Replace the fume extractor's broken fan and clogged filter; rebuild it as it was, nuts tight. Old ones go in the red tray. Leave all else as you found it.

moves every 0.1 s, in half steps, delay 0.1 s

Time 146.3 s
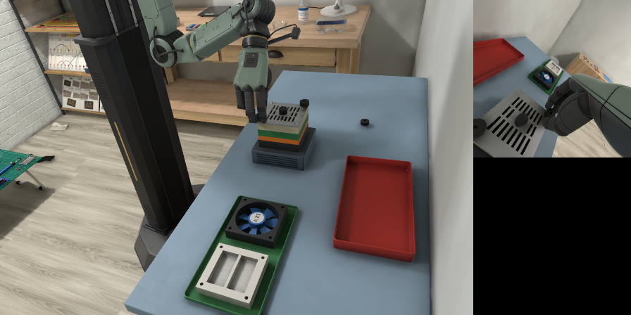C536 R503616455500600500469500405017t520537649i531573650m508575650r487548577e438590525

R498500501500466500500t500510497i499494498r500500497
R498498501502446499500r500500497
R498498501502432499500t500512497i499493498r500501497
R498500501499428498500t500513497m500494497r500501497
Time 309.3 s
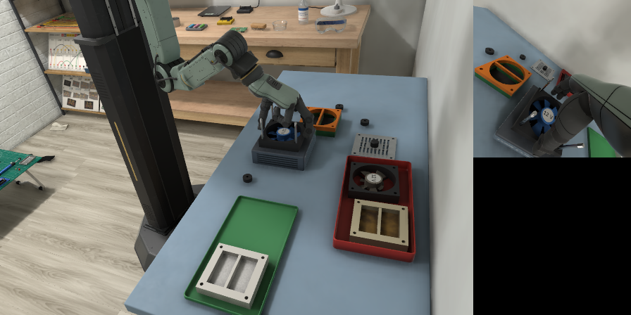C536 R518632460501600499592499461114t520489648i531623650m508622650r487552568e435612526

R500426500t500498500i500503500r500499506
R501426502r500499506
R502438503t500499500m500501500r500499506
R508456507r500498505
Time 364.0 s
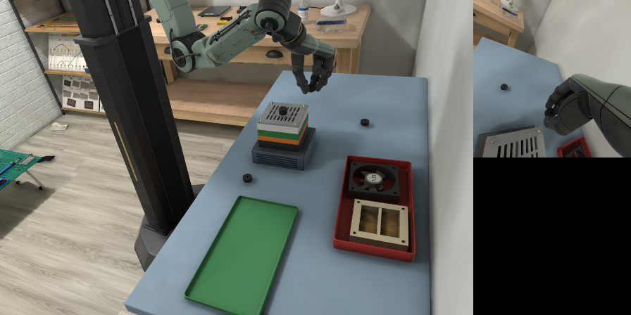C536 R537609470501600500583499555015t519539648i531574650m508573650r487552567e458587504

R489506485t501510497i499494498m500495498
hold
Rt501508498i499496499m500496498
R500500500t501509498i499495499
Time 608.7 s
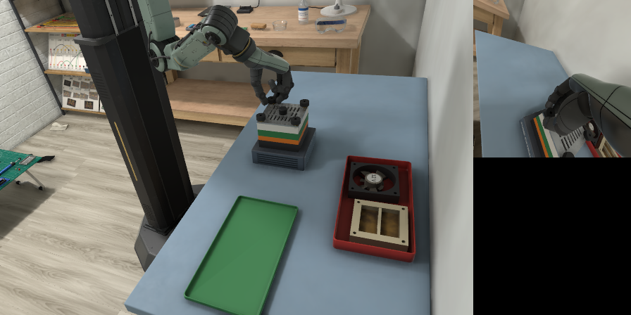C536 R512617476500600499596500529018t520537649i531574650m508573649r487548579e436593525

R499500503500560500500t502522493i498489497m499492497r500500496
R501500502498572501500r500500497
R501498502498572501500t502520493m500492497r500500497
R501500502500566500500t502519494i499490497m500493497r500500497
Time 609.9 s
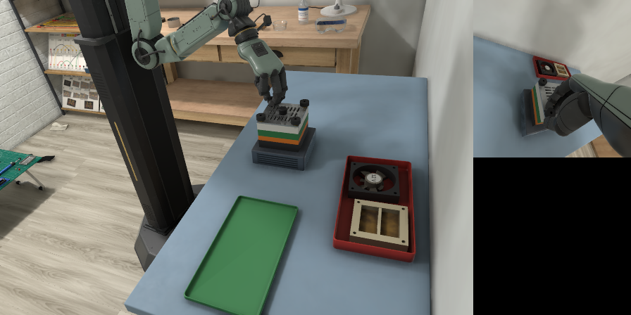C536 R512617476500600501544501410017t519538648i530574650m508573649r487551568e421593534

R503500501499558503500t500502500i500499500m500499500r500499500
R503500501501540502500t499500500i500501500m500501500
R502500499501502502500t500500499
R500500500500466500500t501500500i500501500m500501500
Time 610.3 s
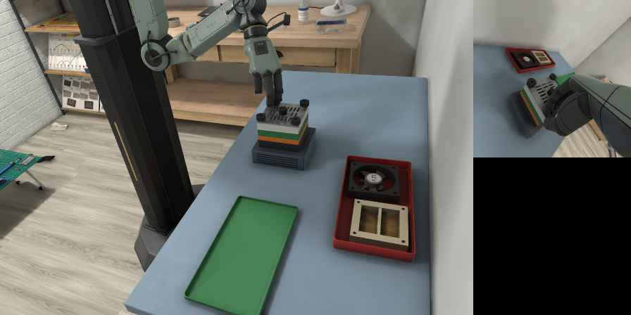C536 R512617476500600501511500401020t517536649i531574650m508575649r487550568e429593530

R498500501500444500500t502500500i500502500m500501500
R498500501500434500500t501497500i500505500m500504500
R499500498500434500500i500505500m500504500
R499500498499438498500i500503500r500499503
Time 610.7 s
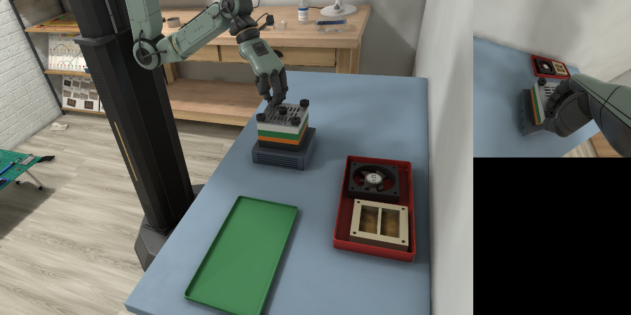C536 R512617476499600501551501414025t519534649i531578650m508577649r487550568e422593533

R498500501499440498500r500499504
R498500501499440498500m500501500r500499506
R499500498500440500500r500499505
R499500498500440500500r500499505
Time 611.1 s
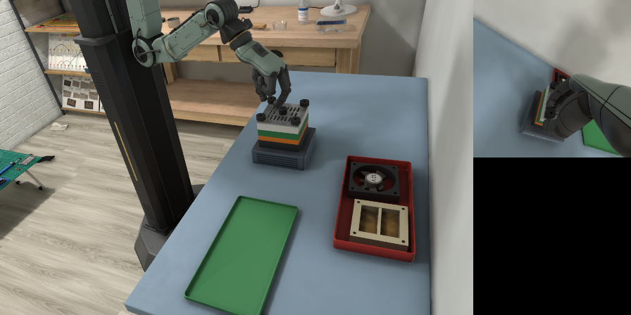C536 R512617476500600500584500446028t519532649i531580650m508580649r487549573e421592537

R502500499502438499500t501501500i500499500r500500506
R500502500502434499500t501504500i500496500m500496500
R499500498500430500500t501505500i500495500
R499500498501430502500t500504500i500495500m500496500
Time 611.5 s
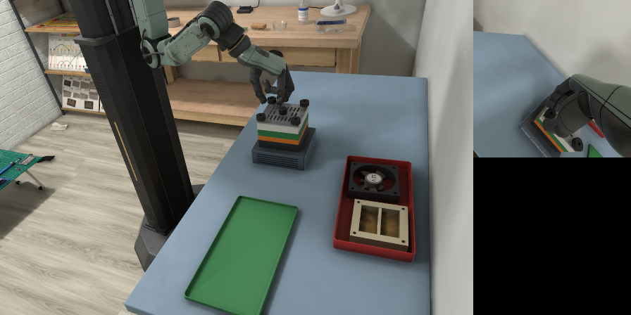C536 R512617476500600499600500493024t519535649i531577650m508578650r487549580e428593534

R501500497501438502500t500501500i500499500m500499500
R501500497501462502500t500506498i500497499m500498499r500500499
R500500500501506502500t501519494i499491497m500493497r500500496
R499500503501542502500t502525491i498488495m500490495
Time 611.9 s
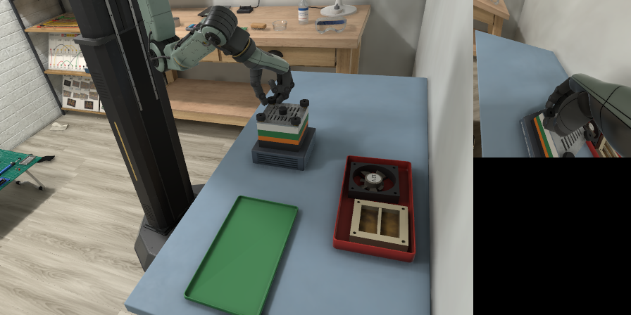C536 R512617476500600499596500528018t520537648i531575650m508575649r487549579e435593525

R499498503500564500500t502521493i498490496m500493497r500500496
R501498502500572500500t504523492i498489496m499492497r500500497
R501498502500570500500t505527490i498486496m499490496r500500497
R501498502500566500500t505528489i498486495m499489495r500500497
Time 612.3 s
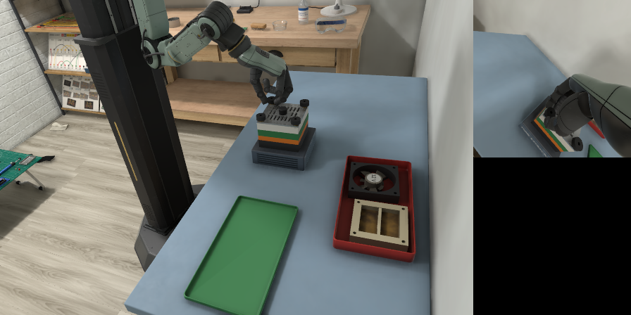C536 R512617476499600500598501481016t518539648i531574649m508573648r487549574e428593533

R501498502497564499500i498484495m500488495r500501497
R501498502497562499500t505527490i497485495m500489496r500501497
R503498501500562500500t505526491m500490496r500501497
R503498501500562500500t505524492i497487496m499491496r500501497
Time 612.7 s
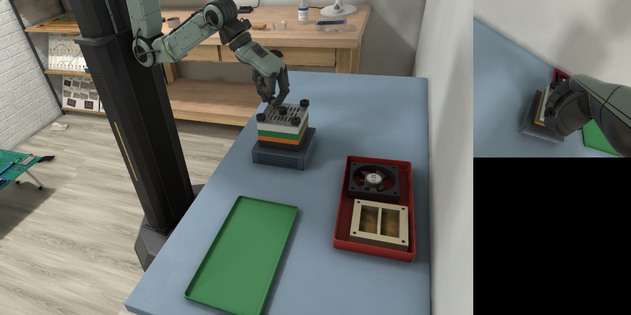C536 R512617476500600501579501438015t519539648i531574650m508573648r487550570e421592537

R503498501498562501500t505521493i498488496m500492497
R503500501498564501500t504519494i499489497m500493498r499502499
R503500501498568501500t504518495m500494498
R503500501500566500500t502510497i499494498m500497498r500500499
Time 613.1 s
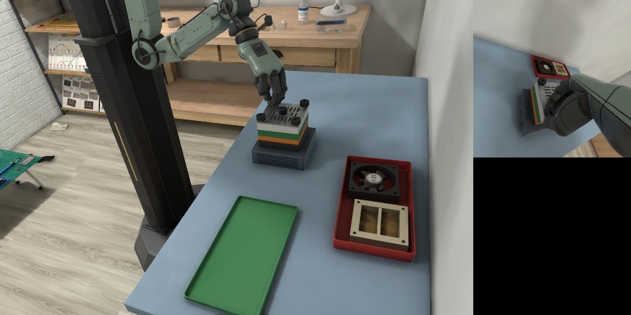C536 R512617476500600500541500409016t519538648i531574650m508573649r486552568e421593534

R504500500500556500500t500501500i499500500m500499500r501499500
R503500501498532501500t500500499i499501500m500501500
R503500501499492503500t501500500i500501500
R502500499501460502500i500501500
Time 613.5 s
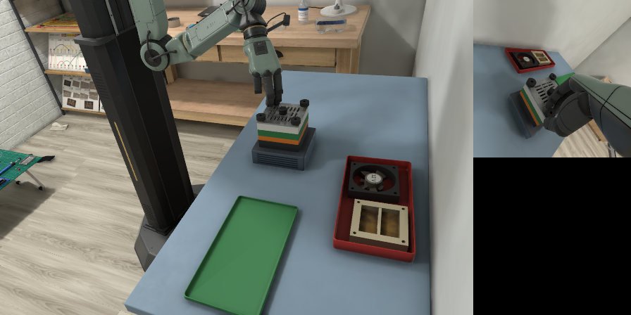C536 R512617476500600500512500401019t518536648i530575650m508574649r487551568e428593530

R500500500502442499500t501500500i500502500m500501500
R498500501500434500500t501497500i500505500m500504500
R498500501499436498500i500505500m500505500
R500500500499440498500
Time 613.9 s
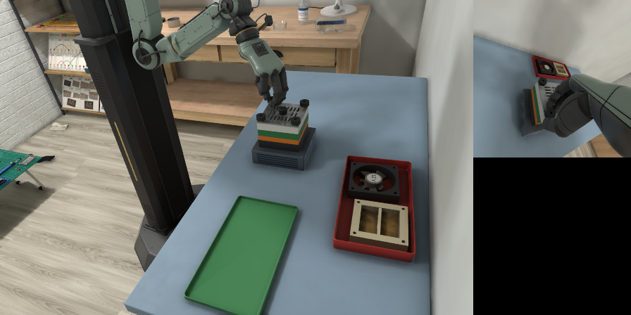C536 R512617476499600500554501416024t520534648i530579650m508577649r487551568e422593533

R499500498500440500500t500499500i500501500m500501500r500499503
R499500498500442500500i500499500r500498505
R499500498501442497500r500498506
R500500500502440499500t500499500m500501501r500499506
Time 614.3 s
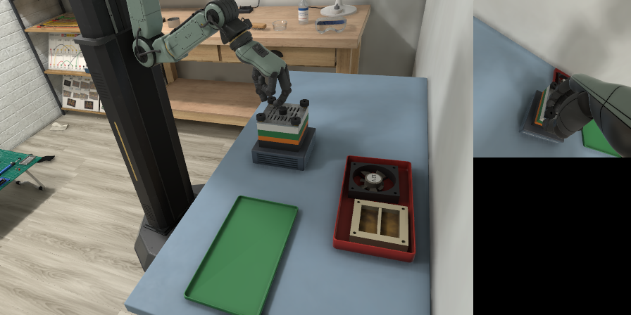C536 R512617476499600500585500448027t520533648i530580650m508579649r487549572e421592537

R500500500500438500500r500500505
R499500498500434500500r500500504
R499500498500430500500r500500503
R501500497501432502500t500503500i500497500m500497500
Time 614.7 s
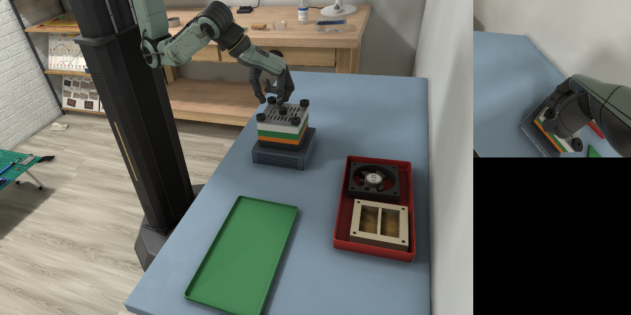C536 R512617476500600499600500494029t520532648i530580650m508580650r487549578e428593534

R501500497501440502500t500504500i500495500m500495500
R500500500501456502500t500504500m500495500
R498500501501478502500t500504500i500496500m500496500
R498500501i501500500
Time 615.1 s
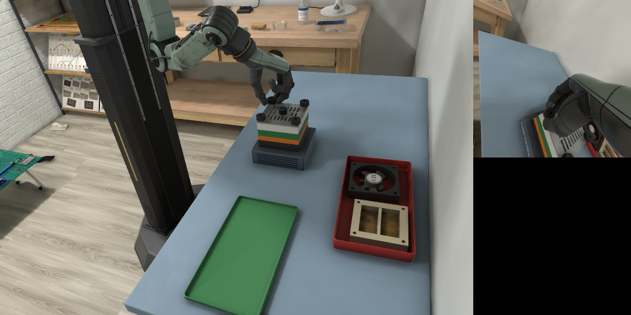C536 R512617476500600499594500533020t520536648i530576650m508575650r487549579e436593524

Rt500503499i500497499m500498499
Rt501514496i499491497m500493497r500500498
Rt502520494i498489497m500491496r500500496
R500500500500502500500t502517495
R500500500500520500500r500500497
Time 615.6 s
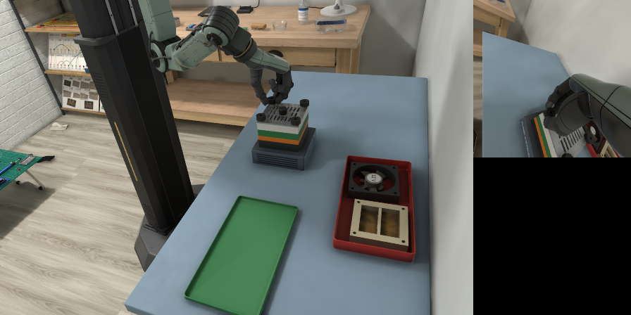C536 R512617476500600499594500534016t519538648i531574650m508572649r487549577e437593523

R500500500500542500500t502514495i499491497r500500497
R501500502500560500500t502514496m499493498r500500497
R501500502500570500500t502515495r500500497
R498500501500570500500t502517495m500493497r499501497
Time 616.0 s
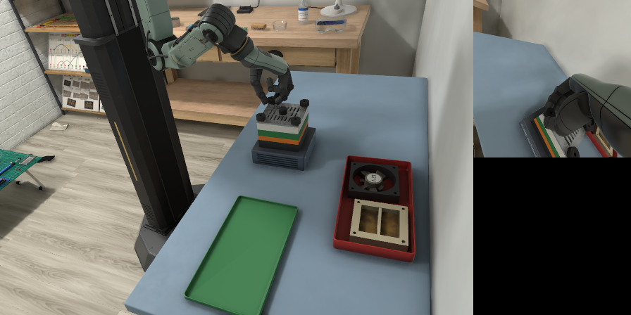C536 R512617476499600500600501506015t519538648i531573650m508572649r487549573e432593530

R499500503499566498500
R501500502497564499500r500501497
R501500502498562501500
R501500502500560500500t503515496i498492498r500501498
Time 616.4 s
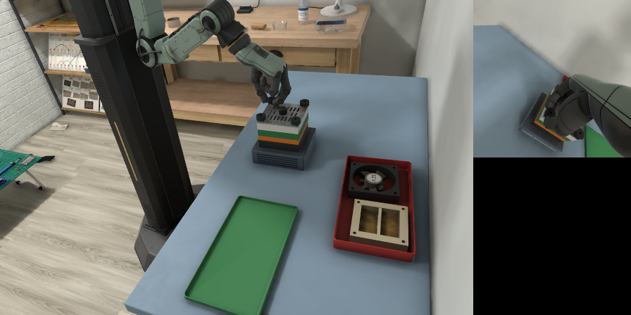C536 R512617476500600501590501456015t519538648i531573649m508572649r486550570e423593537

R501500502499560498500
R501500502498560501500
R501500502498562501500m499494498r500501500
R503500501500566500500t502513497
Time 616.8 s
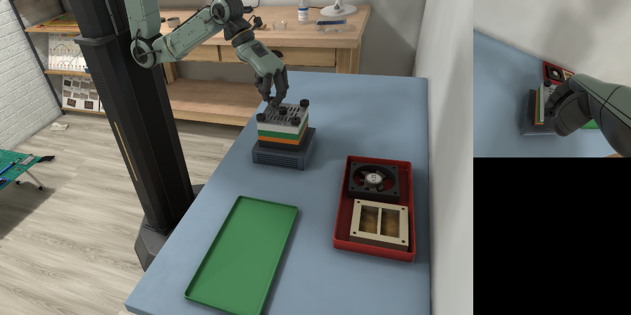C536 R512617476500600500561500421015t520538648i531574650m508572649r486551568e420592535

R503500501500566500500t502510497i499494498m500496498
R503500501501558502500t501503499i500498499m501499499
R503500501501544502500t500500499i500501500m501500500r500499500
R503500501499508503500t500499500m500501500
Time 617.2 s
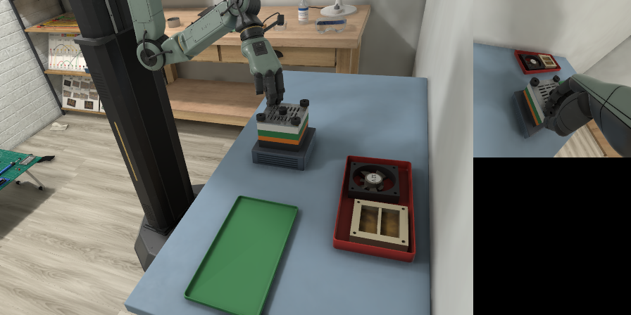C536 R512617476501600500518500402017t519538648i531574650m508573649r486552568e427593530

R500500500499472503500i500501500
R500500500500448500500t501500500i500502500m500501500
R500500500502436499500t501498500i500503500m500503500
R500500500500434500500t500496500i500505500m500505500
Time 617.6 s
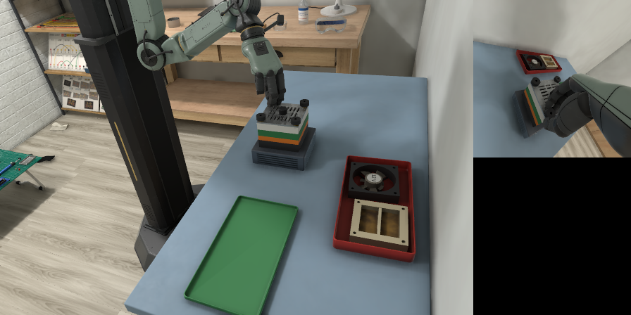C536 R512617476500600500531500405020t519536648i531575650m508574650r486551568e424593532

R500500500500436500500m500505500
R498500501499438498500t500499500m500503500r500500501
R498500501501440497500r500499505
R499500498502440499500r500499506
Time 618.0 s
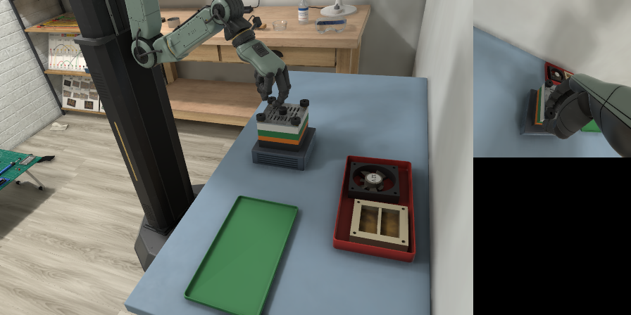C536 R512617476499600500573500431028t519532648i531580650m508580650r486551568e420592536

R499502498500440500500r500499507
R501502497500440500500t500499500r500499506
R500500500500436500500t500502500i499497500m500497500r500499506
R500500500500430500500t500504500i500496500m500495500
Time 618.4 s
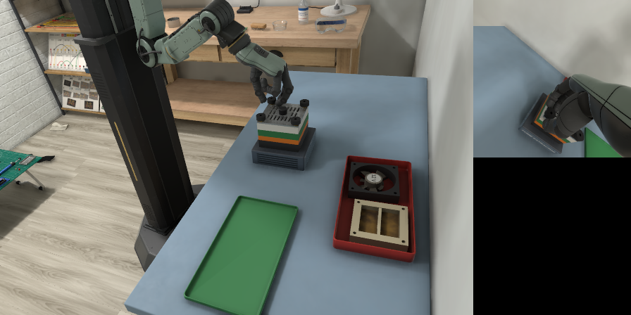C536 R512617476500600500596500471028t519533648i531580650m508580650r486549576e425593536

R499500498501430502500i500495500
R499500498501436502500t500503500i500495500m500496500
R501500497503454501500t500503499i499499499m500499499r500500499
R500500500503496501500t502518495i498492497m499492497r500500497
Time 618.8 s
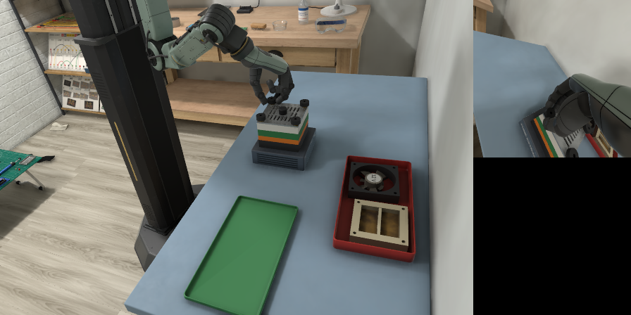C536 R512617476500600499598500522020t520536648i531575650m508575650r486548580e434593527

R498500501501536502500t503531488i498486494m499487493r500500496
R499500503500560500500t504533486i498483494m499486493r500500496
R501500502500572500500t503530488i498484495m499487494r500500497
R501498502498572501500r500500497
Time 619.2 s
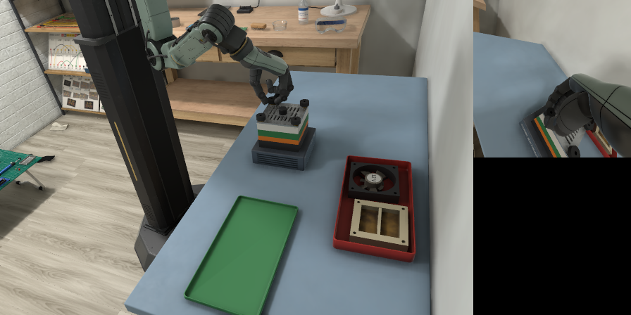C536 R512617476500600500600500504014t520540647i531574649m508572648r487548576e431593530

R501498502498566501500t503528489i497485495m500488495r500500497
R503500501499564498500t503525491i497487496m500489496r500501497
R503500501499562498500t503522492i498489496m500491496r500501497
R501500502498560501500t503518494i498491497m500493497r500501497
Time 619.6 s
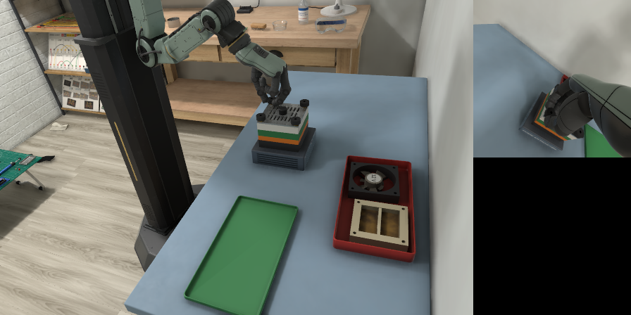C536 R512617476500600501589501454014t519539648i531573649m507571648r487549572e423593537

R503500501498560501500t502515495i498492497m501494497r500501497
R502500499500562500500t502514496i498493498m501494498r500501498
R502500499500564500500t502514496r500502498
R503500501498566501500t503516495
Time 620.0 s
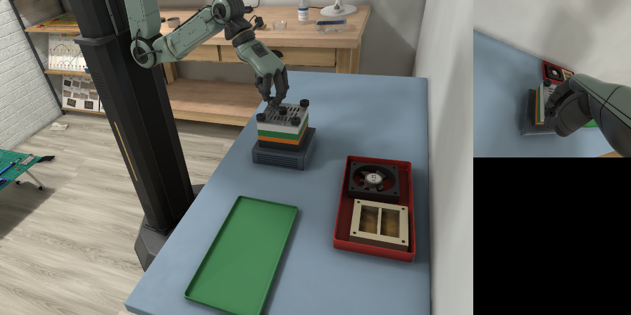C536 R512617476500600501559500419015t519539648i531574649m508572649r486550568e420592535

R503500501498566501500t502511497i499495498m500495498
R502500499501558502500t501503499i500499499m500499499r500499501
R502500499501538502500t501500500i500501500m500500499
R500500500501500502500t502500500m500501500
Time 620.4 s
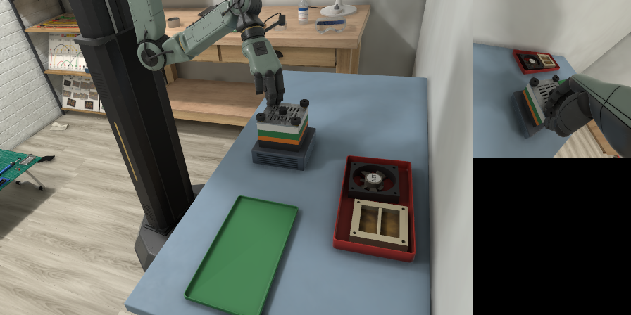C536 R512617476501600500516500401016t517538648i531574649m508573649r486552567e427593530

R500500500501466502500t502500500i500501500
R498500501500444500500t502499500i500502500m500501500
R498500501500434500500t501497500i500504500m500504500
R500500500500434500500
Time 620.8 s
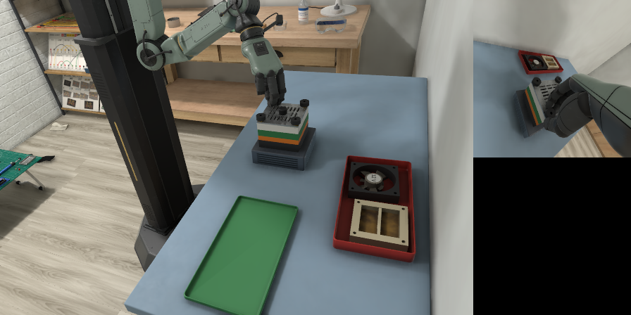C536 R512617476500600501534501406020t518536648i531576649m508574649r486551568e424593532

R500500500499438498500m500503500
R500500500499440498500r500499502
R500500500499440498500m500501500r500498505
R499500498502440499500r500499505
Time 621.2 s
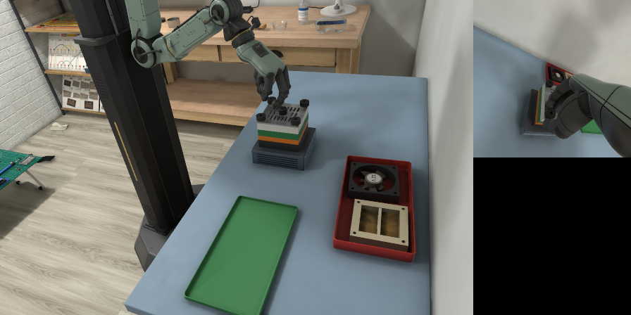C536 R512617476499600500574501433026t519533648i531579649m508578649r486550569e420592537

R499500498502440499500t501499501i500501501m500501501r500499506
R499500498500438500500r500499507
R500500500500434500500t501503500i500497500m500497500
R499502498501430502500t500506500i500494500m500495500r500500503
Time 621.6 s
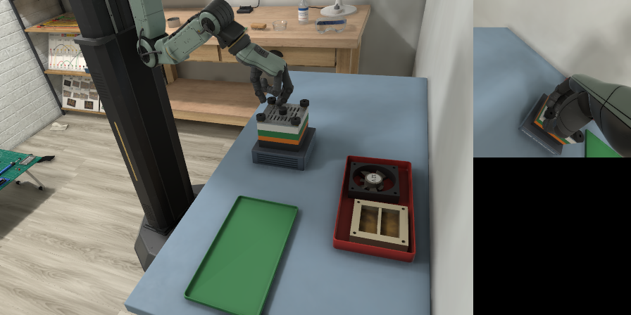C536 R512617476500600499596500473028t519532649i531580650m508580650r487548577e425593536

R499500498501432502500i500494500m500495500
R501500497503438501500t500501500i500499500m500499500
R501500497503460501500t500508497i499496498m499498498r500500499
R500500500501502502500t502519494i498491497m499493497r500500496
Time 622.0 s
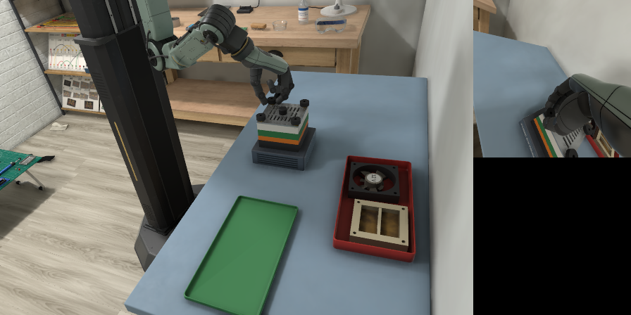C536 R512617476500600499597500524020t520536649i531575650m508575650r487548580e435593526

R499500503501538502500t502522492i498489496m499491496
R499498503500560500500t502519494m500494498r500500496
R501498502500572500500t504521493i498489496m500493497r500500497
R501498502498572501500t506523492i498488496m500491496r500500497
